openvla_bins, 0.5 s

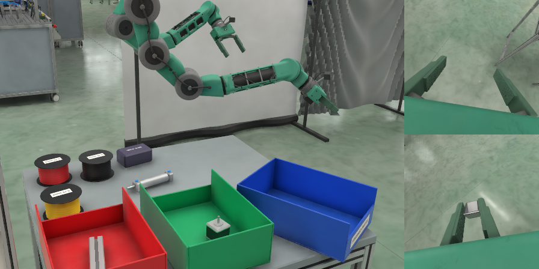R 508 -92 1671, 77 60 20, -5 37 -93, 27. L 155 -395 2103, 50 85 -16, -73 31 -61, 104. Base. Camera 612, 2 -93 -37

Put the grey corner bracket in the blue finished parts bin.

128 128 128 128 128 128 0 128 128 128 128 128 128 255 133 130 129
